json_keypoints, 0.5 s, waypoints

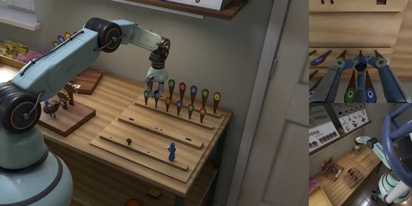R 656 -116 97, -1 0 -100, 50 87 -1, 0, tips 0 -6 145, 6 2 143, -8 6 146. Base. Camera -496 -694 919, 74 38 -56, 47 -88 3
{"arm": {"points": [657.9, -115.5, 216.9, 651.3, -124.6, 97.0, 661.3, -107.2, 96.8], "thumb": [0.0, -6.3, 145.0], "index": [6.4, 1.6, 143.3], "middle": [-8.0, 6.2, 146.1]}, "base": [0.0, 0.0, 0.000]}

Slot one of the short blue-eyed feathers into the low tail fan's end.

{"arm": {"points": [656.5, -111.7, 262.1, 644.8, -129.0, 142.3, 664.3, -94.9, 141.9], "thumb": [0.0, 12.1, 132.7], "index": [-15.7, -9.0, 126.2], "middle": [18.3, -11.8, 123.6]}, "base": [-0.1, 0.0, 0.000]}
